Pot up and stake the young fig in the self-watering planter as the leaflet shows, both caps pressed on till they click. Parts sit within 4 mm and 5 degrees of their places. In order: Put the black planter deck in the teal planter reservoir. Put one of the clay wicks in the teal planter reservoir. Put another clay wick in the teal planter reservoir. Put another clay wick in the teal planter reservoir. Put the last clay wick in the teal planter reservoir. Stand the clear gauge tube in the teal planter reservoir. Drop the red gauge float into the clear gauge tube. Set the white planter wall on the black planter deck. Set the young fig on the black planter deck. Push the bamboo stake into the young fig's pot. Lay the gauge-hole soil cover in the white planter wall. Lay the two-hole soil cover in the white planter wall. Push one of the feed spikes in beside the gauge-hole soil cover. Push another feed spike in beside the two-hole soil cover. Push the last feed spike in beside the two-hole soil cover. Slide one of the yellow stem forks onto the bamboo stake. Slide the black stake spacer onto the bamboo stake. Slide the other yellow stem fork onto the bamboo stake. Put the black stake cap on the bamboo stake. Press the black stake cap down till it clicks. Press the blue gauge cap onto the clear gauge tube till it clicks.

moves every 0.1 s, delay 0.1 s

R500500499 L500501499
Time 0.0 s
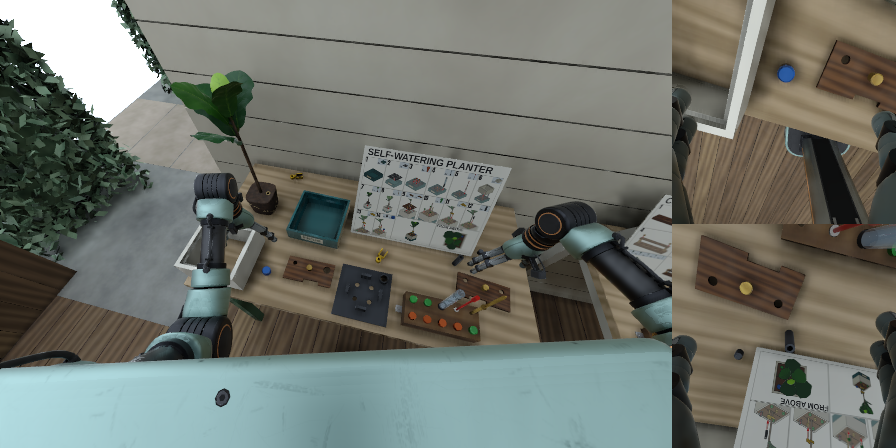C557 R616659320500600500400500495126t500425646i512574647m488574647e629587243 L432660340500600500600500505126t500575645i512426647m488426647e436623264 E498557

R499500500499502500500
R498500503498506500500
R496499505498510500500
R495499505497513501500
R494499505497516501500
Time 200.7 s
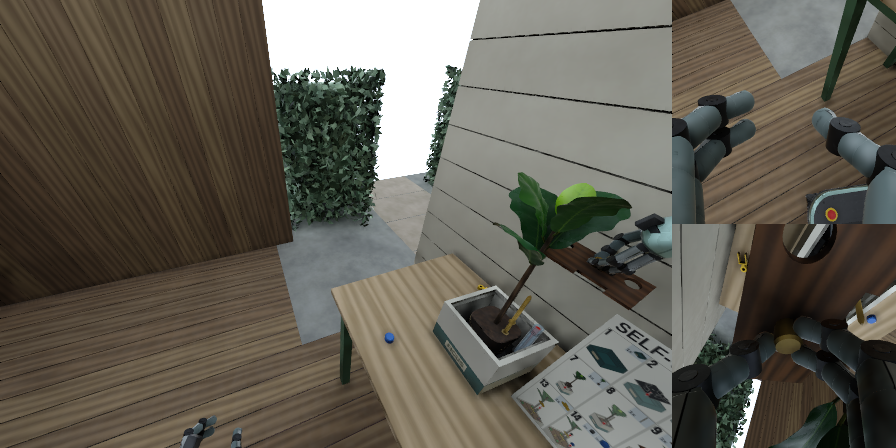C535 R651595354482590538434518427010t500486645i512515646m488513646e628578268 L439662292506563578598511483042t500530646i512471647m488471646e425605171 E500535

R490551523496506506500
R487554518494505505500
R485554513494505504500
R484551508494504503500
R484550503494503503500
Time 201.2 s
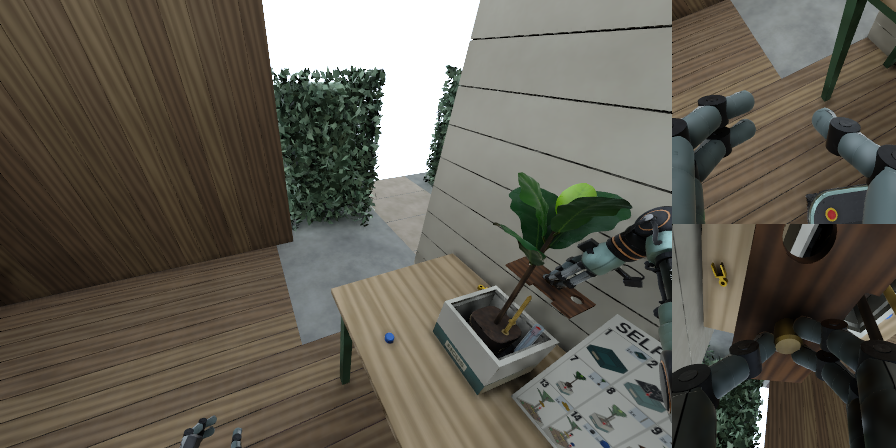C535 R645622364475591532426504433010t500486645i512515646m488513646e618584279 L439662292506563578598511483042t500530646i512471647m488471646e425605171 E500535

R485542499495503502500
R486534496496503502500
R485523494
R482516493499501500500
R482509493
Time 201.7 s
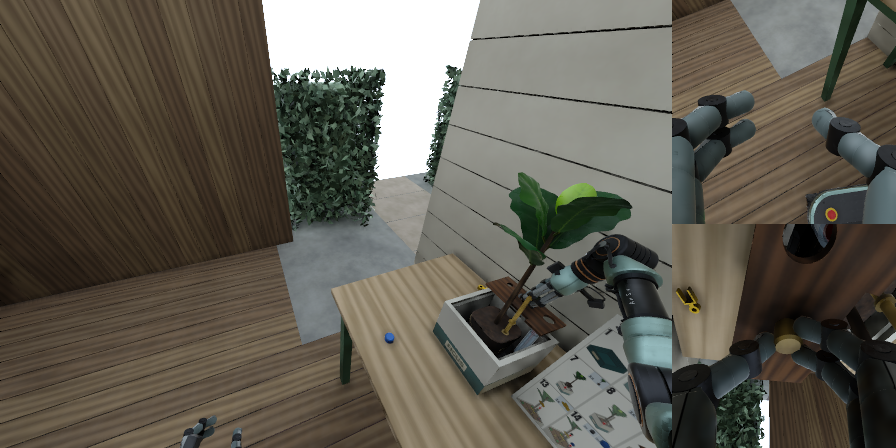C535 R637641363473593527423496436010t500486645i512515646m488513646e613592279 L439662292506563578598511483042t500530646i512471647m488471646e425605171 E500535

R483506494
R490502497
R496501499
hold
hold
R501501499499499502500
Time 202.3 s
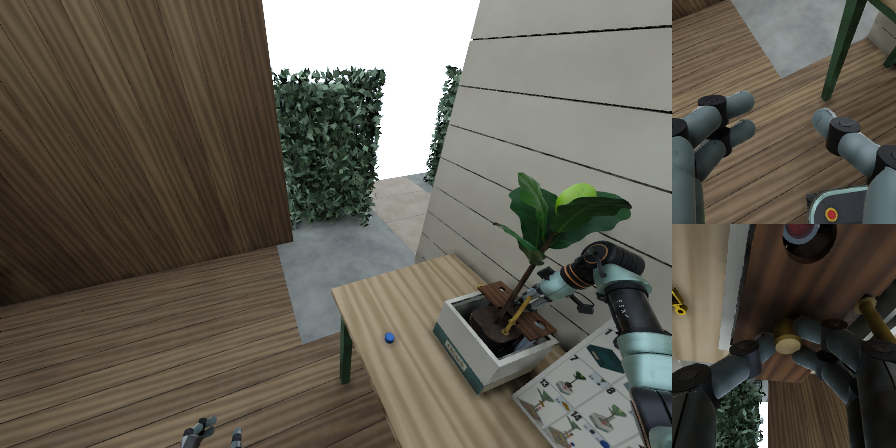C535 R632643361474593526423496436010t500486645i512515646m488513646e613597274 L439662292506563578598511483042t500530646i512471647m488471646e425605171 E500535

R502503498499499503500
R502504499
R501504499
R500505499
R500507499
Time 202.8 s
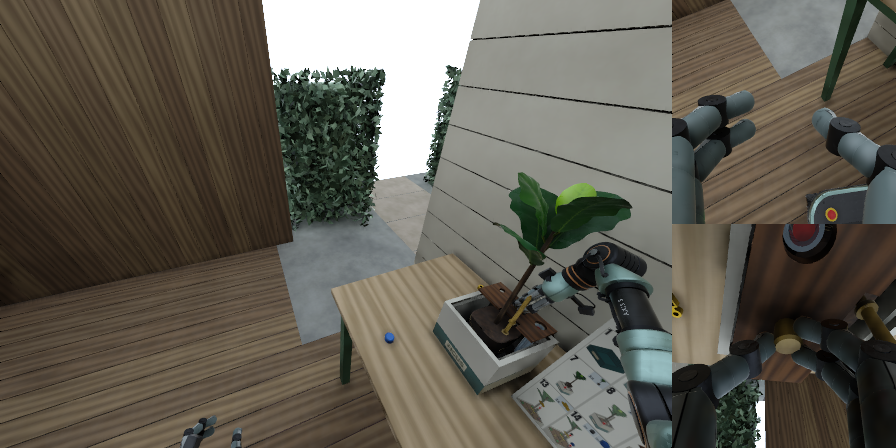C535 R633644361471592525424494436010t500486645i512515646m488513646e613596276 L439662292506563578598511483042t500530646i512471647m488471646e425605171 E500535

R500508499
R499509500
R499510500501500503500
R499510500501500505500
R500507500501500504500
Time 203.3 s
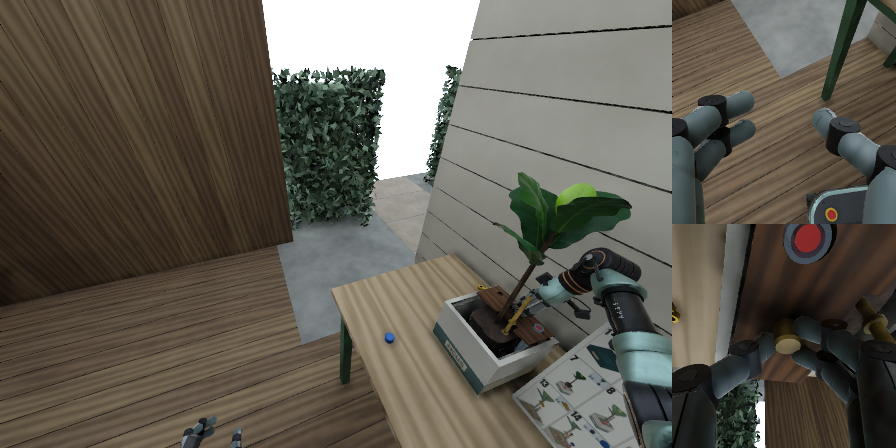C535 R633648361470592526424493436010t500486645i512515646m488513646e612597276 L439662292506563578598511483042t500530646i512471647m488471646e425605171 E500535

R500505500
R500504499
R500503499
R501502498
R502501498
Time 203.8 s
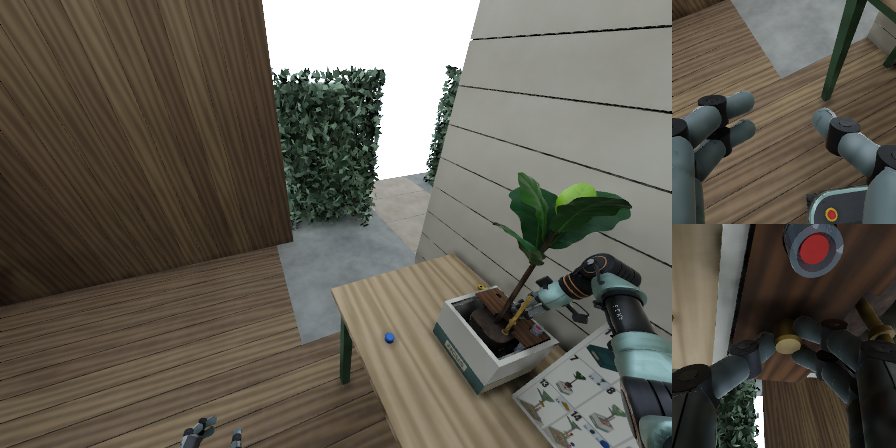C535 R633651361466590526424490436010t500486645i512515646m488513646e612596277 L439662292506563578598511483042t500530646i512471647m488471646e425605171 E500535

R502502498
R500502499500500499500
R499503499499500497500
R498504499499500496500
R498505500
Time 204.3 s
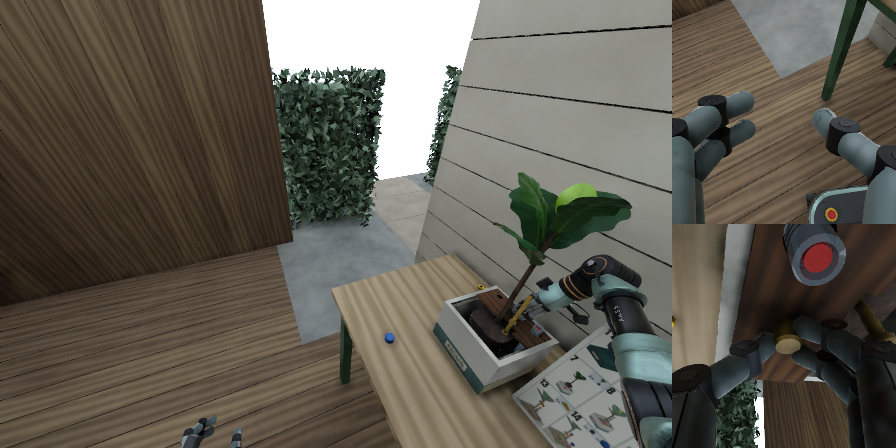C535 R633652361468591526424492436010t500486645i512515646m488513646e612597277 L439662292506563578598511483042t500530646i512471647m488471646e425605171 E500535

R498505500500500498500
R498504500
R498504500
hold
hold
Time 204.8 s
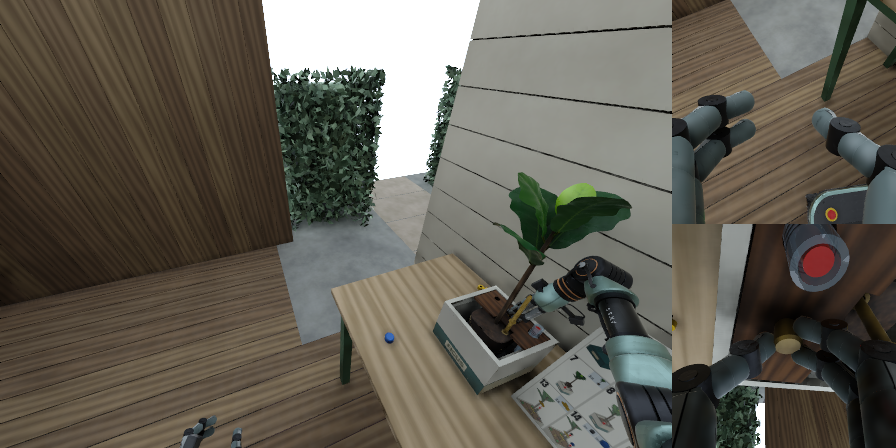C535 R633654361471592525424494436010t500486645i512515646m488513646e611598277 L439662292506563578598511483042t500530646i512471647m488471646e425605171 E500535

R500500499
hold
Rt500515493i500486494m500487495
R500501500t500505498i500495498m500496498
Rt500499500i500501500m500501500
R499501500t500498500i500502500m500502500
R499499500t500497500i500503500m500503500
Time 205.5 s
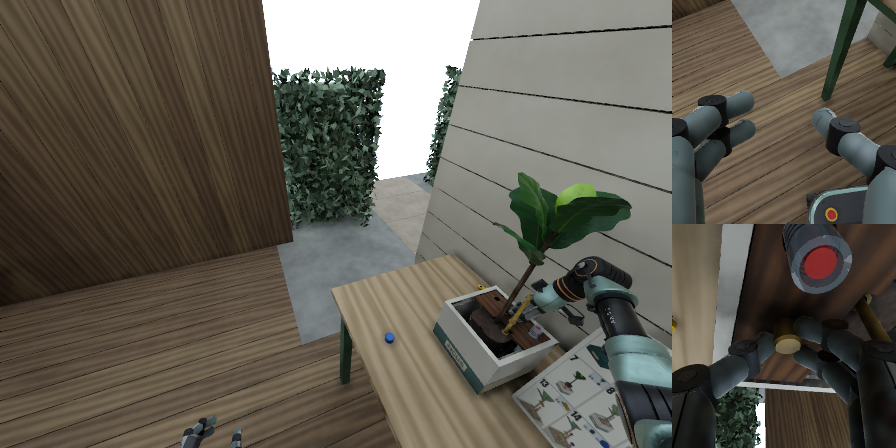C535 R633654361471592526424494436013t500485645i512516646m488514647e611598277 L439662293506563578598511483042t500530646i512471647m488471646e425605171 E500535

R501494498t500496500i500504500m500504500
R504486496t500493500i500507500m500508500
R506481493500499500500i500505500m500506500
R506477492500497499500i500502500
R507470491500495498500
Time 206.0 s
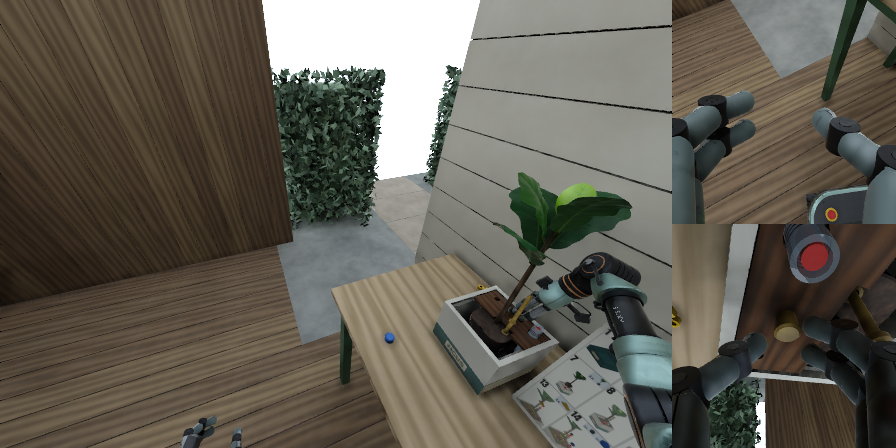C535 R634649360471592526424494435027t500478645i512523646m488521647e613597275 L439662292506563578598511483042t500530646i512471647m488471646e425605171 E500535

R506465490500493496500
R507462484500492494500
R508463476499491494500
R509469468499490496500
R508478464499488499500
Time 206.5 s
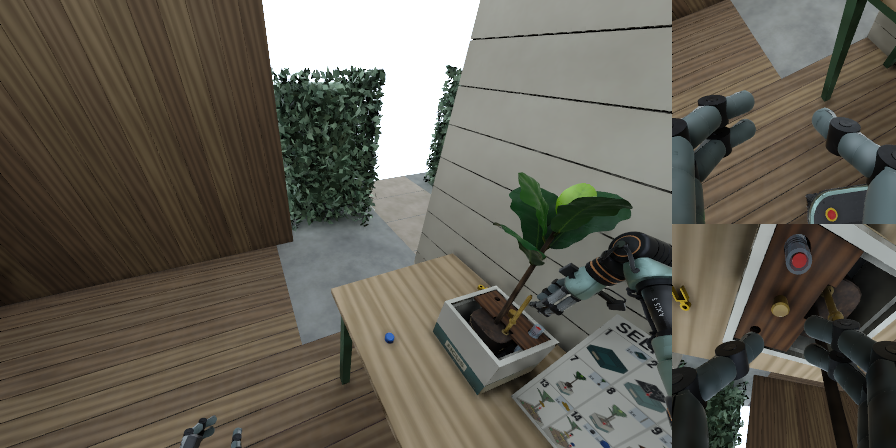C535 R638631352476595522432500427029t500476645i512523646m488522647e620593269 L439662292506563578598511483042t500530646i512471647m488471646e425605171 E500535

R504488465499487502500
R498495471499487505500
R492502478499487506500
R488506484499488506500
R484510490499490505500
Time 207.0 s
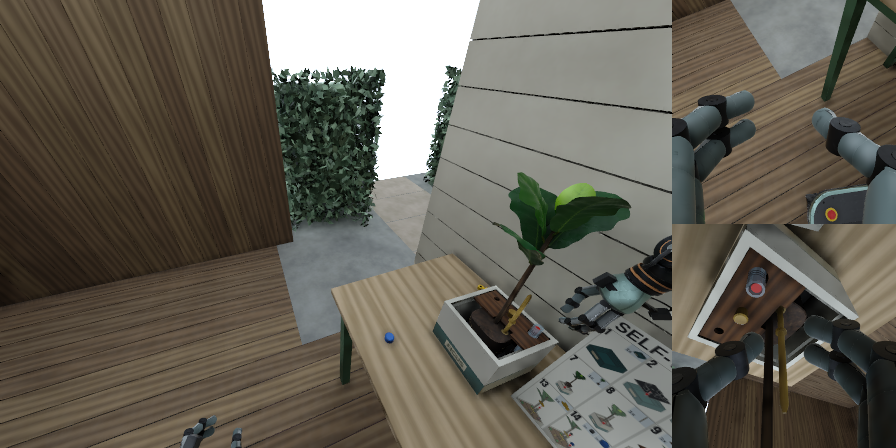C535 R639625337469594515450497413029t500476645i512523646m488522647e629587256 L439662293506563578598511483042t500530646i512471647m488471646e425605171 E500535

R485510494499492503500
R490506497500495502500
R496502499
R499501500500500500500
hold
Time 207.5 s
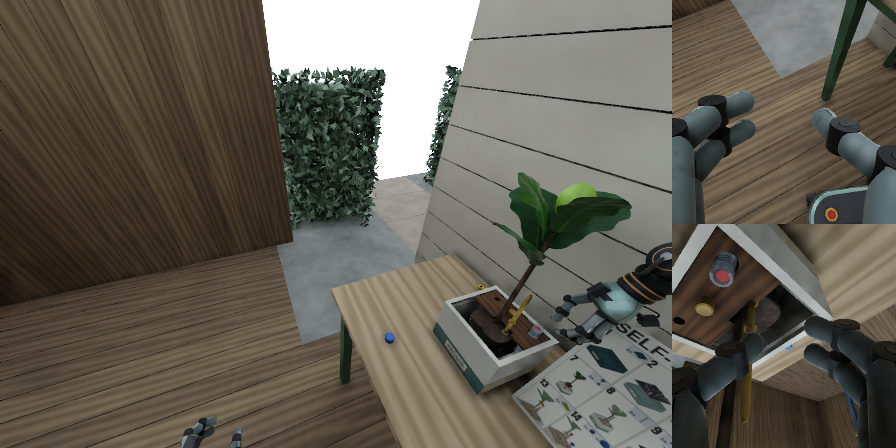C535 R633628334462592510461494408029t500476645i512523646m488522647e629588254 L439662292506563578598511483042t500530646i512471647m488471646e425605171 E500535

hold
B500500499
B500502493
B500507481
B500512467
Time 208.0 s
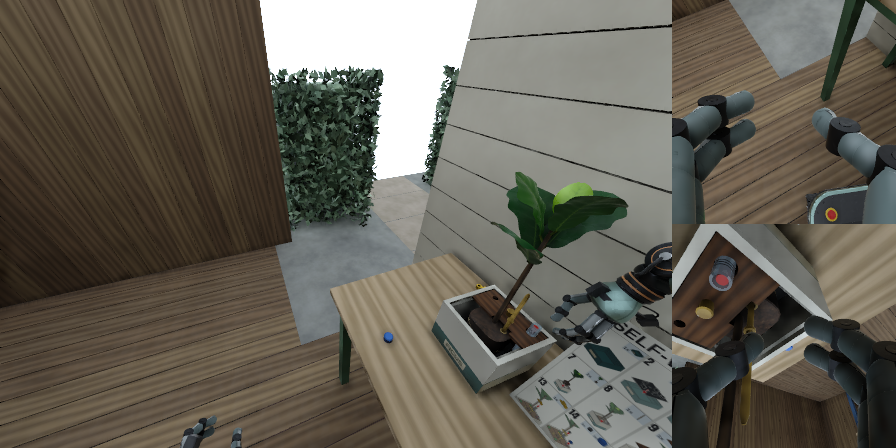C535 R633629334462592510461494408029t500476645i512523646m488522647e628589255 L439662292506563578598511483042t500530646i512471647m488471646e426605171 E500535

B499516455
B499520443
B500524433
B500526426
B500527422
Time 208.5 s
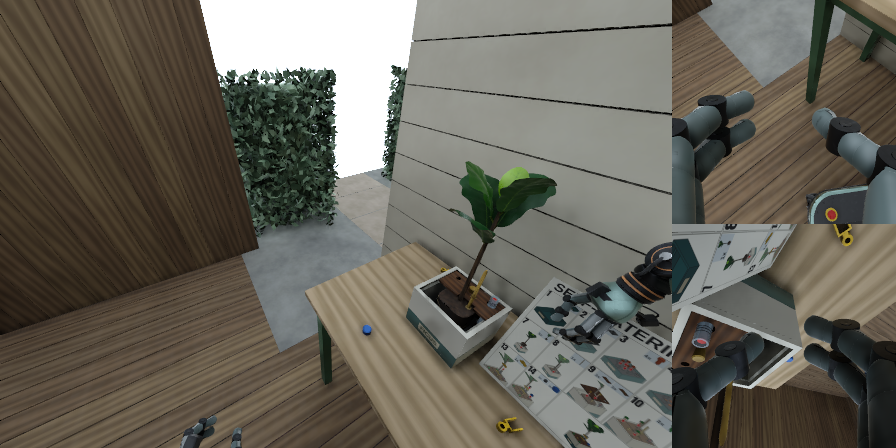C535 R633629334462592510461494408029t500476645i512523646m488522647e629589259 L439662293506563578598511483042t500530646i512471647m488471646e428605169 E500535

B500526423
R500501499 B500527422
B500525427
B500523434
B500519444
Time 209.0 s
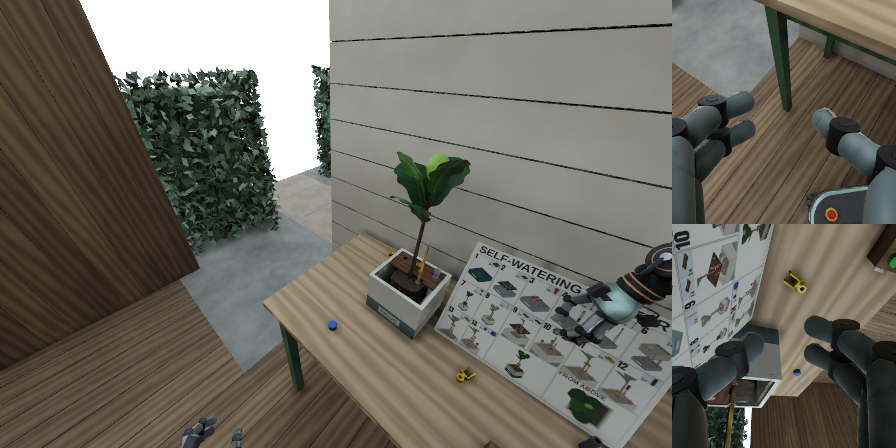C535 R633628334462592510461494408029t500476645i512523646m488522647e629589258 L439662293506563578598511483042t500530646i512471647m488471646e428605170 E500535

B500516455
B500511467
B500506481
hold
hold
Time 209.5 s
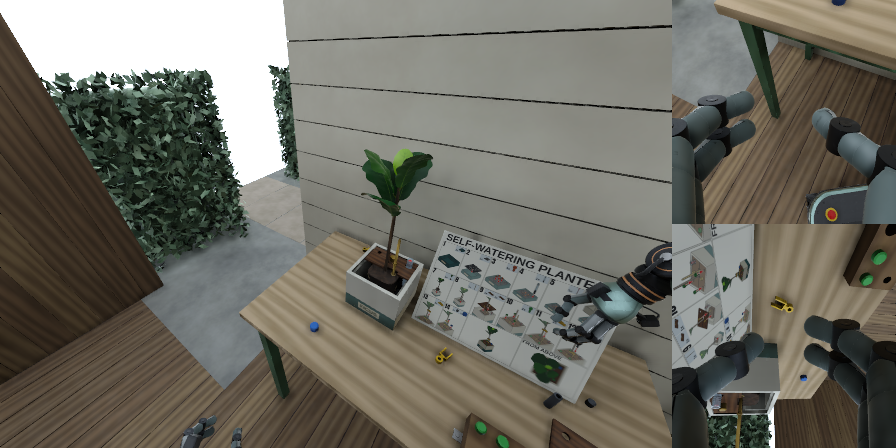C535 R633628334463592510461494408029t500476645i512523646m488522647e629589254 L439662293506563578598511483042t500530646i512471647m488471646e426605171 E500535

hold
hold
hold
E498500
E485502
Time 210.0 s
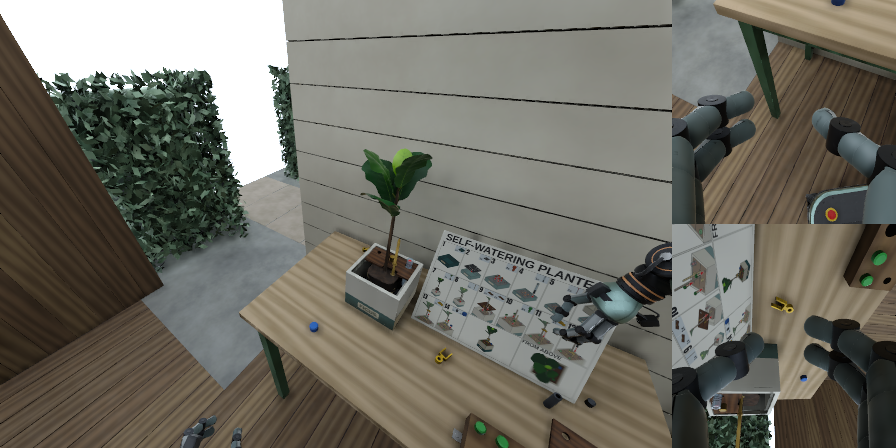C535 R633628334463592510461494408029t500476645i512523646m488522647e629589254 L439662293506563578598511483042t500530646i512471647m488471646e425605171 E500535

E458506
E424512
E392517
E370521
E360522
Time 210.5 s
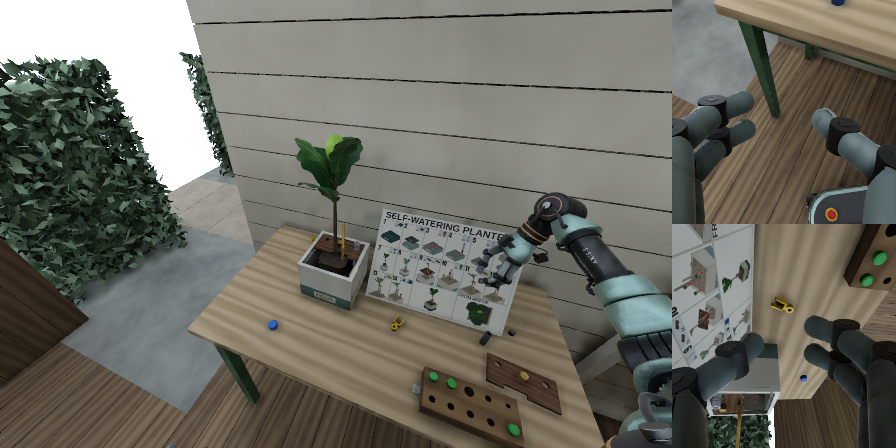C537 R593627371461592498492494401029t500476645i512523646m488522647e614588294 L422661271482563576598511515042t500530646i512471647m488471646e447604151 E482538

E366521
E387517
E420512
hold
hold
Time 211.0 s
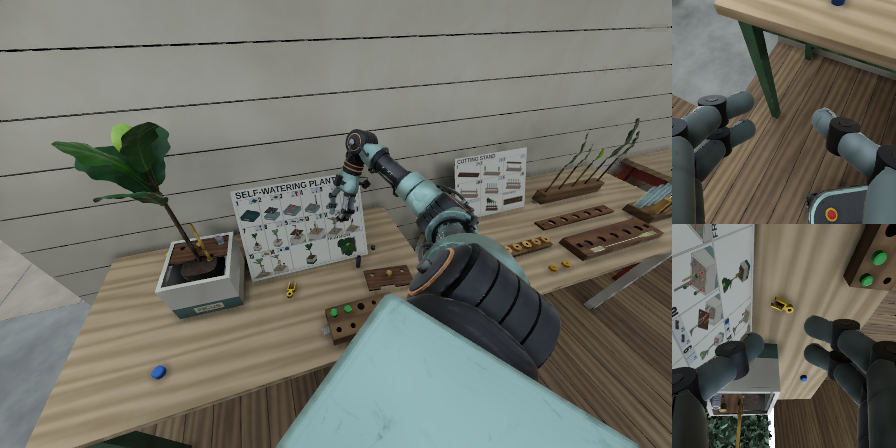C543 R494626400470592476551494414029t500476645i512523646m488522647e556586349 L412659219441563551572511569042t500530646i512471647m488471646e501602136 E447543

hold
hold
hold
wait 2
R507508499
R515517498
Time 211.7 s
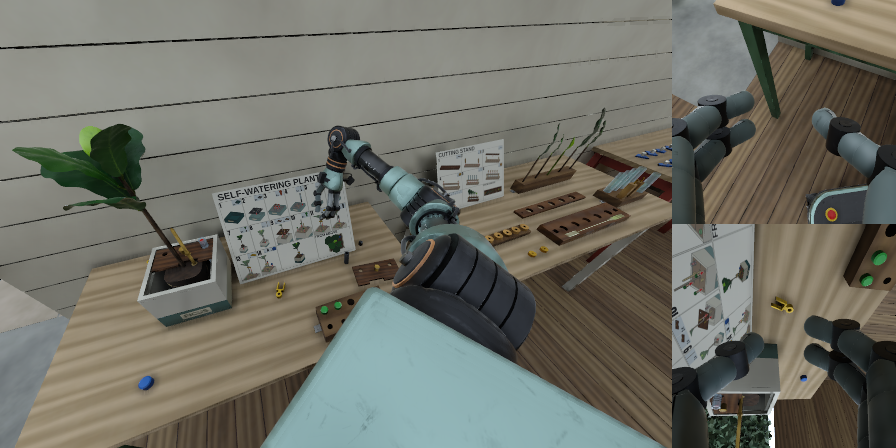C543 R487625400471592474554494416029t500476645i512523646m488522647e551585352 L412659216439563549569511572042t500530646i512471647m488471646e505602137 E444543

R522524498501500499500
R526528497
R529533497502499499500
R532537497502499499500
R533538497502499499500
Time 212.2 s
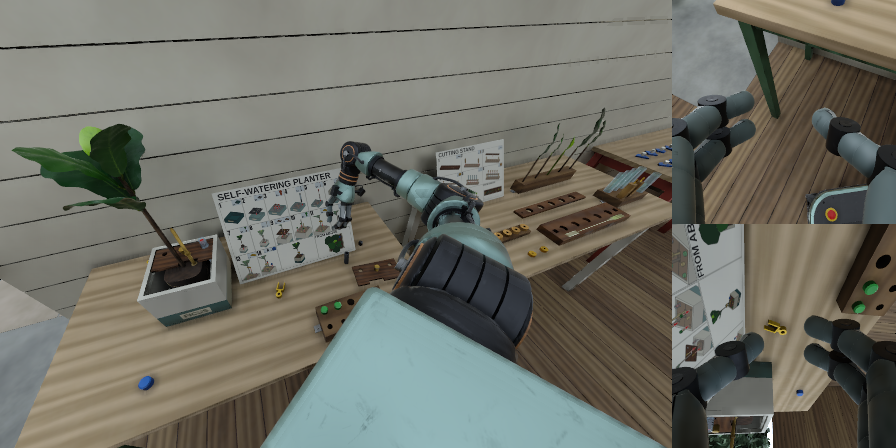C543 R499638399472593476554494416029t500476645i512523646m488522647e562581349 L412659216439563549569511572042t500530646i512471647m488471646e505602137 E444543

R535539497
R536539497501499499500
R536537497501499500500
R538536498
R541535498501499501500
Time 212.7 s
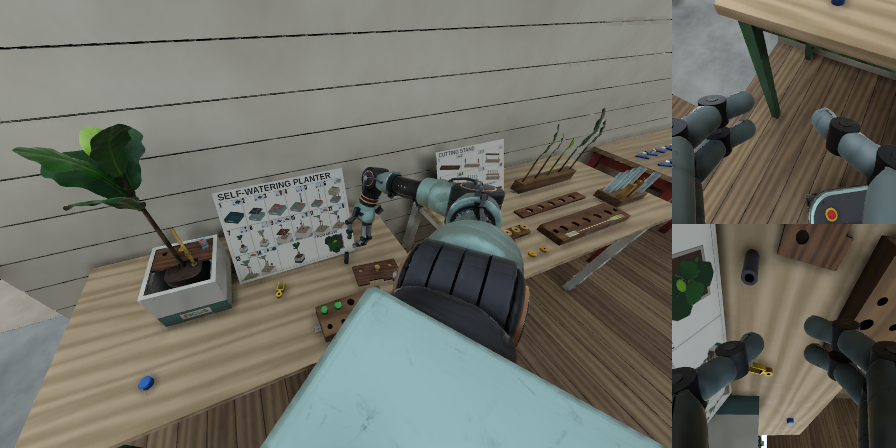C543 R517658398473594477556496417029t500476645i512523646m488522647e570578346 L412659216439563549569511572042t500530646i512471647m488471646e505602137 E444543

R540531498501499501500
R539528498501499502500
R535524498501499502500
R530521498501498502500
R521518497
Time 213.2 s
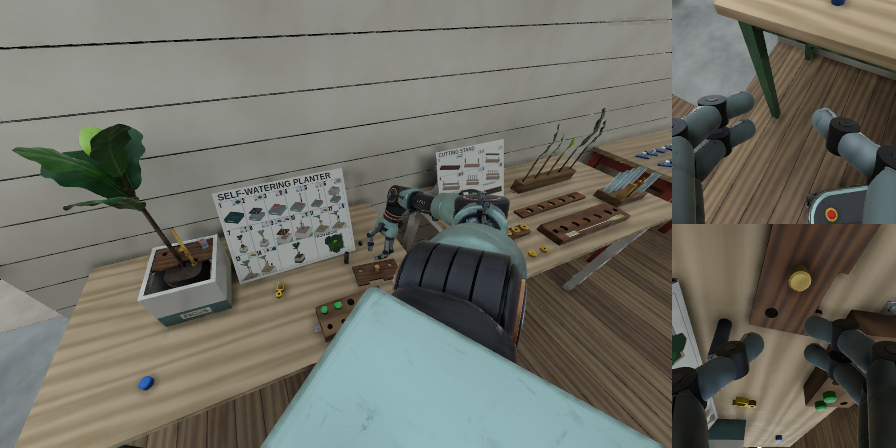C543 R537673397471593478557499418029t500476645i512523646m488522647e573582342 L412659216439563549569511572042t500530646i512471647m488471646e505602137 E444543

R514519496500499501500
R505518497
R498516497
R496510497
hold
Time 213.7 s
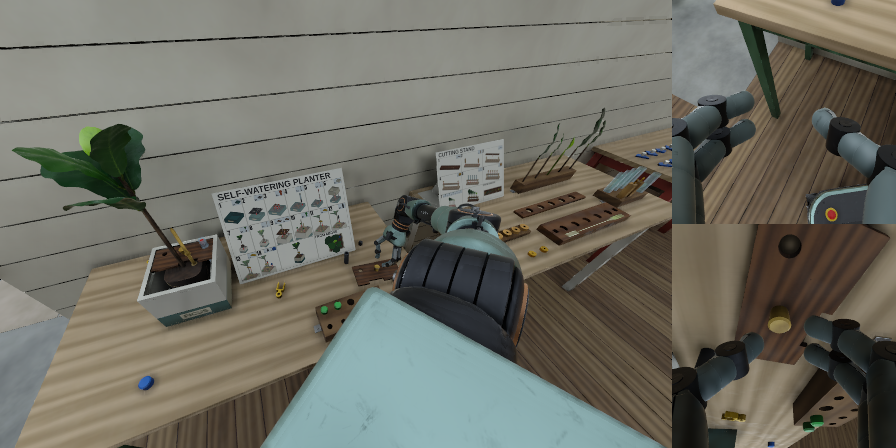C543 R543682396469592478559500419029t500476645i512523646m488522647e570590340 L412659216439563549569511572042t500530646i512471647m488471646e505602137 E444543

hold
hold
hold
hold
R496505501
R492511502501500500500
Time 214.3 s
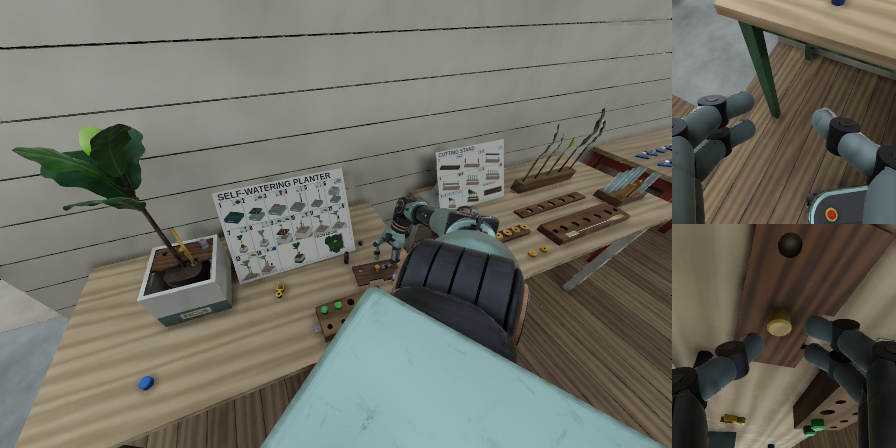C543 R543683395470593478559500419029t500476645i512523646m488522647e570590340 L412659216439563549569511572042t500530646i512471647m488471646e505602137 E444543

R491515501
R493516499
R495513498
R496510498
R498506498
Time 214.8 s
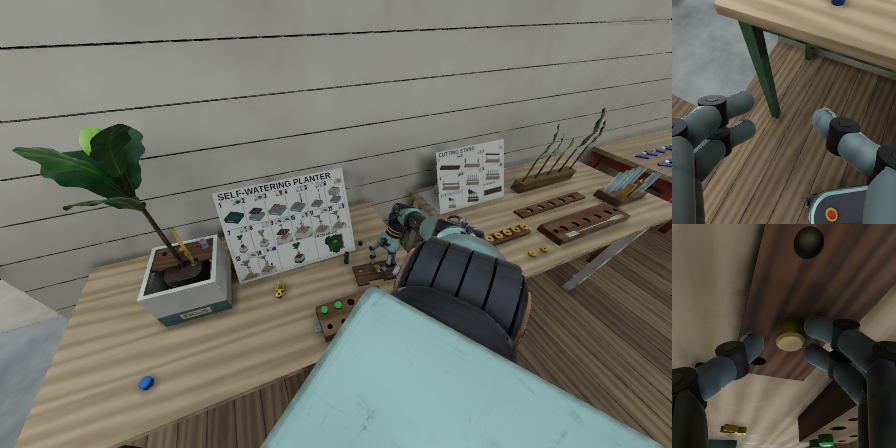C543 R539690395469593478559500419029t500476645i512523646m488522647e563597339 L412659216439563549569511572042t500530646i512471647m488471646e505602137 E444543

hold
hold
Rt500504501i500496501m500495500
hold
Rt500504500m500495500
R499502500500500500500t500506500i500494500m500494500
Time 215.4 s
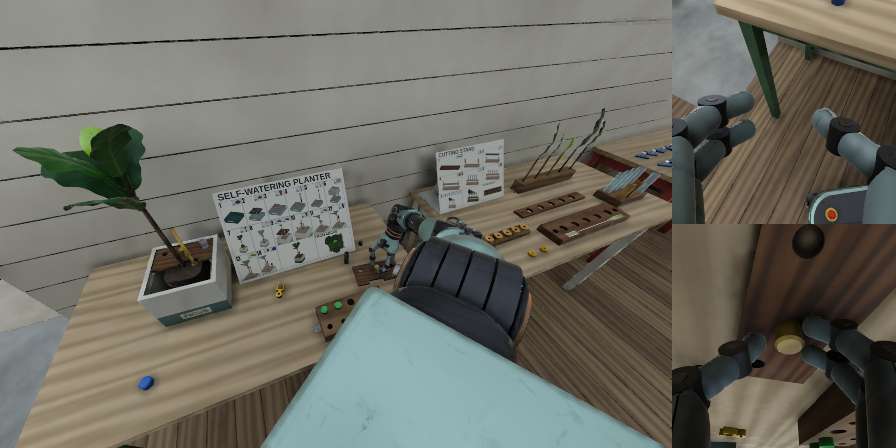C543 R539690395470593478559500419024t500479646i512521647m488519647e563597339 L412659216439563549569511572042t500530646i512471647m488471646e505602137 E444543

Rt500506500i500494500m500494500
Rt500505500i500494500m500499500
Rt500501500i500494500
Ri500497499
Rt500510496i500493497m500491497
Rt500519491i500487494m500484494
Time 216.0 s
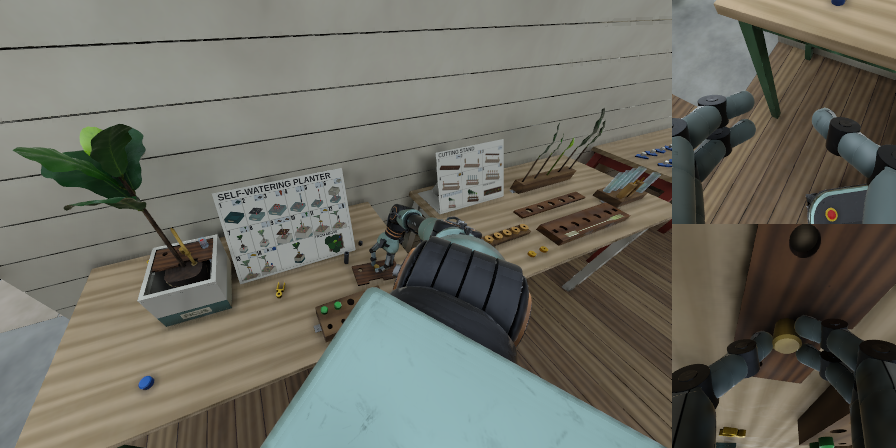C543 R539690395470593478559500419016t500483646i512516647m488516647e563597339 L412659216439563549569511572042t500530646i512471647m488471646e505602137 E444543

Rt500525487i500482492m500480492
Rm500482492
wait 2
R500495500
R500489500
R501482500500501500500t500520490i500485494m500485493
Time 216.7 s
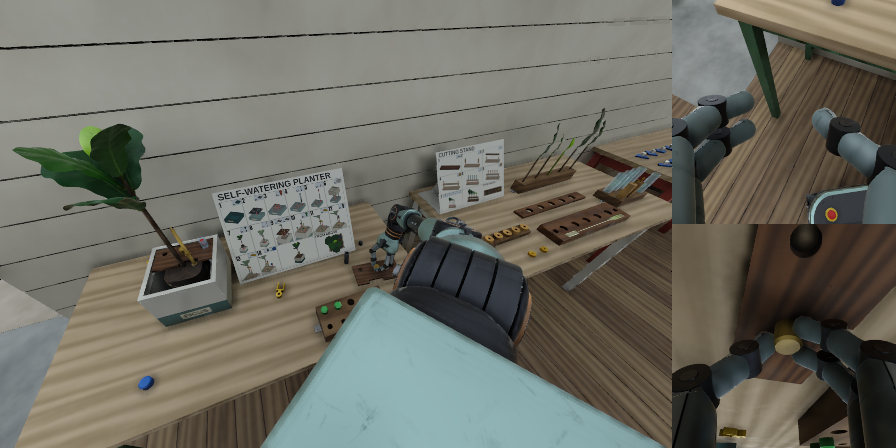C543 R539690395470593478558500419010t500486645i512514646m488513646e563597339 L412659216439563549569511572042t500530646i512471647m488471646e505602137 E444543

R501479498499502500500t500516493i500488496m500488495
R500477495498505501500
R498479492496509501500t500518492i500486495m500486495
R492481488494512503500t500520490i500484493m500484493
R483485487494514505500t500522489i500482492m500482492
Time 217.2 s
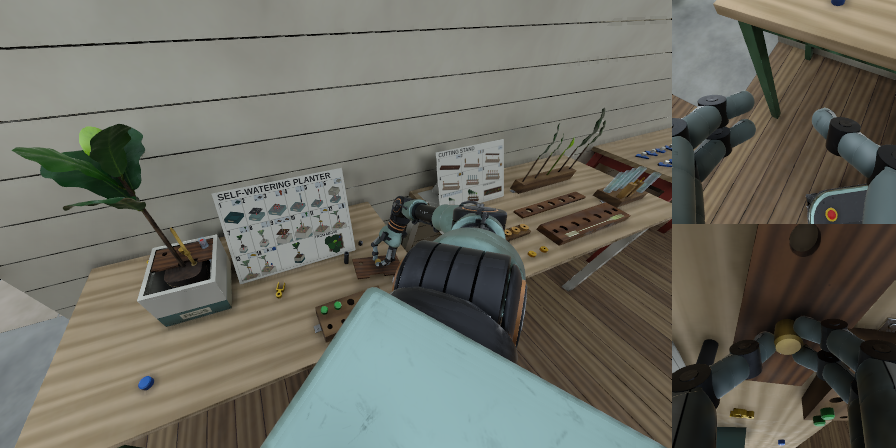C543 R539679394468592478552498415011t500486645i512515646m488514646e573585340 L412659216439563549569511572042t500530646i512471647m488471646e505602137 E444543

R475489486494516506500
R469491485495517507500
R466494486495517508500
R466496487496517508500
R467498489496517508500
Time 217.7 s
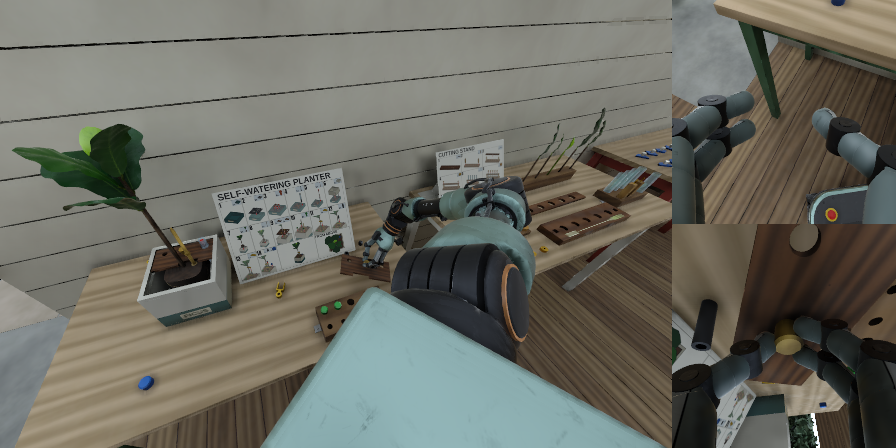C543 R525673387453586481527493404010t500487645i512515646m488514646e578572343 L412659216439563549569511572042t500530646i512471647m488471646e505602137 E444543

R467498490497518508500
R468499492498518508500
R471499493499518506500
R474499495499519506500
R476499496499519505500
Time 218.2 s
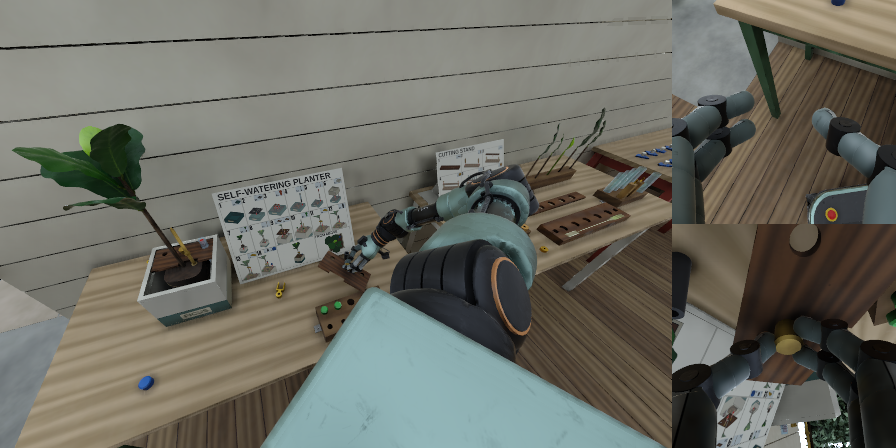C543 R508672382437578495496490401010t500487645i512515646m488514646e577567344 L412659216439563549569511572042t500530646i512471647m488471646e505602137 E444543

R477499496499519504500
R479499494499519504500
R483499495500518502500
R488499498501517500500
R499502510504515497500
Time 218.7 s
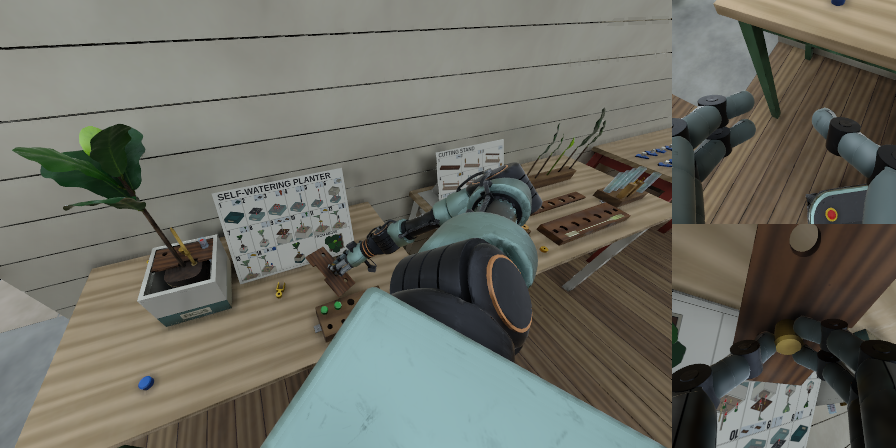C543 R497671380434574516464487408010t500487645i512515646m488514646e578567344 L412659216439563549569511572042t500530646i512471647m488471646e505602137 E444543

R510503519507513494500
R504501511505513496500
R492496496501514499500e503506496
R488494489499515499500e503509496
R490492490500516497500e503511494
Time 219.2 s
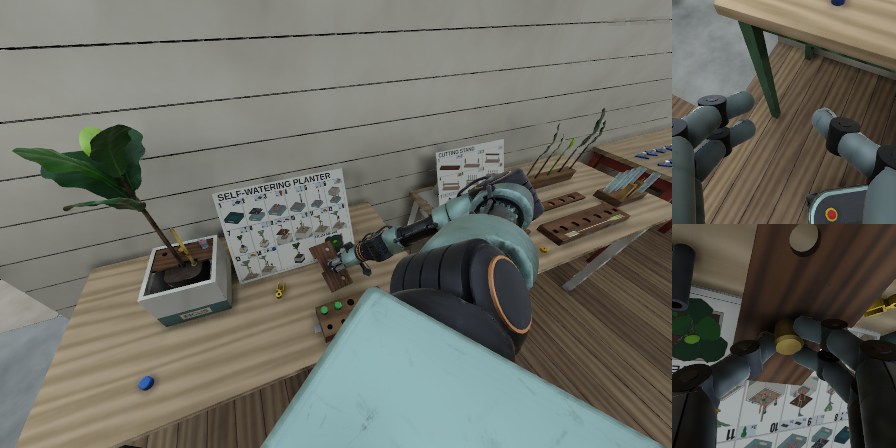C543 R497671384445575536441495420010t500487645i512515646m488514646e579569342 L412659216439563549569511572042t500530646i512471647m488471646e505602137 E444543

R494491492501516495500e504515493
R495489494501517492500e503521490
R495485495501516490500e501526489
R494480495501515490500e497533487
R490475496500513490500e492539486
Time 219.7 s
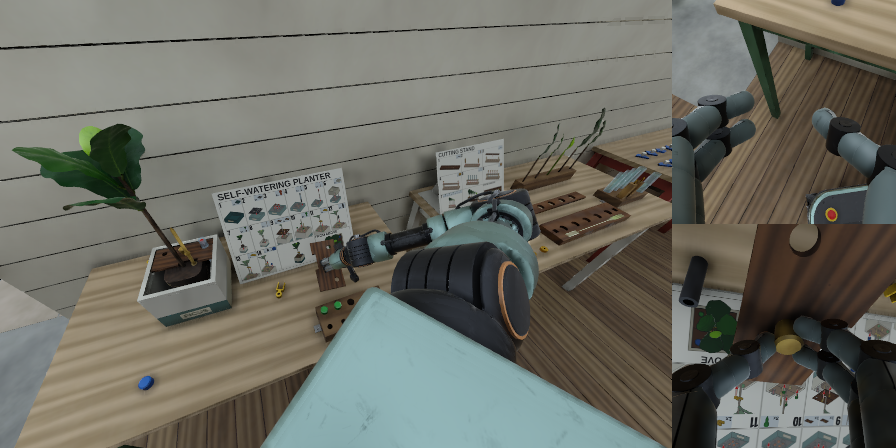C543 R494665381466580550420504440010t500487645i512515646m488514646e580578338 L412659216439563549569511572042t500530646i512471647m488471646e505602137 E444543

R485472498499511490500e482548485
R476467501498509492500
R468465505498508495500
R460465508497506498500
R456468510496505500500
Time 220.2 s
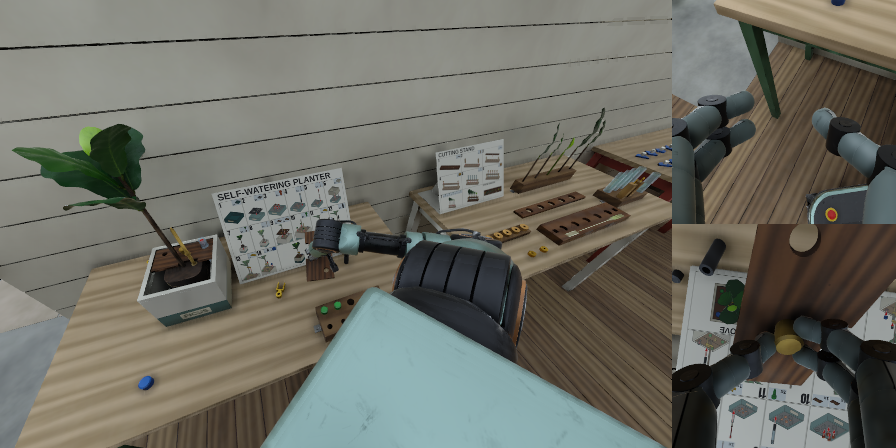C543 R485649381488584553411515456010t500487645i512515646m488514646e569602331 L412659216439563549569511572042t500530646i512471647m488471646e505602137 E444543

R452472511495503502500
R451477510495502503500
R452480508495500504500
R453483505495500504500
R458487501495499504500
